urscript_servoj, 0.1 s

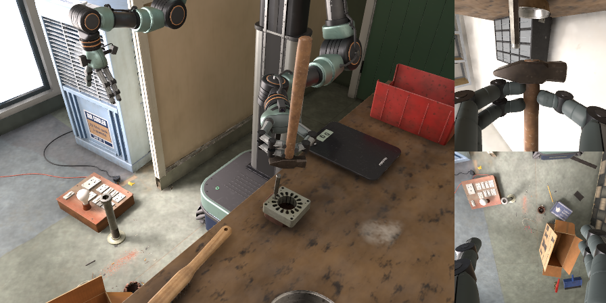R joints 25 0 83 0 -108 -90, 544 -237 895, 0 0 -100, 0 100 0, 126, tips 0 -75 146, 12 74 147, -12 74 147. L joints -3 19 100 -65 -49 -9, 566 498 1043, 71 71 0, -71 71 0, 11, tips 0 16 129, 12 -13 131, -12 -12 130. Torso joints 792. Camera 1131 843 1562, -58 -53 -62, -67 74 -1
servoj([0.4350, -0.0001, 1.4431, -0.0010, -1.8780, -1.5708]) # right
rq_move(0) # right
set_thumb([0.000, -0.075, 0.146]) # right
set_index([0.012, 0.074, 0.147]) # right
set_middle([-0.012, 0.074, 0.147]) # right
servoj([-0.0584, 0.3265, 1.7532, -1.1405, -0.8528, -0.1529]) # left
rq_move(232) # left
set_thumb([0.000, 0.016, 0.129]) # left
set_index([0.012, -0.013, 0.131]) # left
set_middle([-0.012, -0.012, 0.130]) # left
set_torso([0.792])

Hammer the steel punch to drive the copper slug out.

servoj([0.4336, 0.0007, 1.4440, -0.0002, -1.8768, -1.5709]) # right
servoj([-0.0066, 0.3209, 1.7024, -1.1402, -0.8361, -0.1603]) # left
rq_move(255) # left
set_thumb([0.000, 0.000, 0.118]) # left
set_index([0.012, 0.001, 0.122]) # left
set_middle([-0.012, 0.001, 0.122]) # left
